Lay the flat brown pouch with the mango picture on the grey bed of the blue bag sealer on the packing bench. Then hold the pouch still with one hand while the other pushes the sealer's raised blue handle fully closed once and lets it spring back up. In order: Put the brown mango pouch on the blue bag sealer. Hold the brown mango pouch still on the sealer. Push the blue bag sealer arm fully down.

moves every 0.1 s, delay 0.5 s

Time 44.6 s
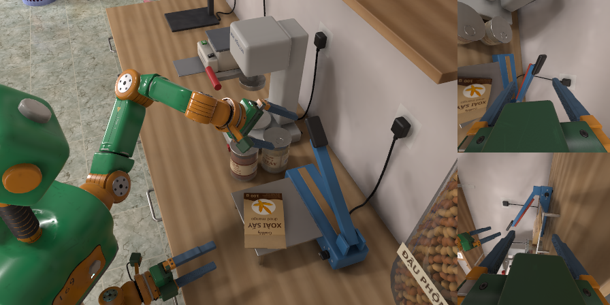C547 R493704368587501549499600499080e446686291 L535658421575557533553418522080e451636431

hold
R498499499
R497499498
hold
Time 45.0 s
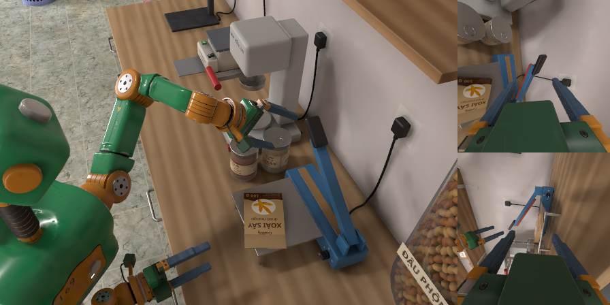C547 R492703368587500549499600500080e446686291 L535658421575557533553418522080e451636431

hold
hold
hold
hold
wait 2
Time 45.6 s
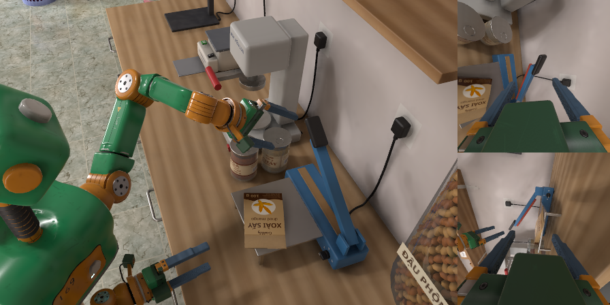C547 R491703367587500549499600500080e446686290 L535658421575557533553418522080e451636431

hold
hold
hold
hold
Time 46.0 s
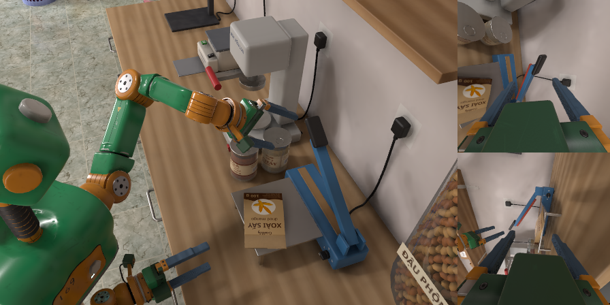C547 R491703367587500549499600500080e446686290 L535658421575557533553418522080e451636431

hold
hold
hold
hold
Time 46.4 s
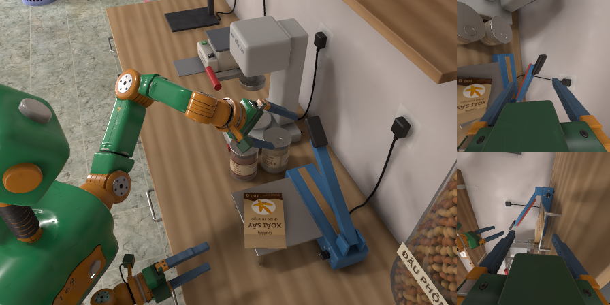C547 R491703367587500549499600500080e446686290 L535658421575557533553418522080e451636431

done
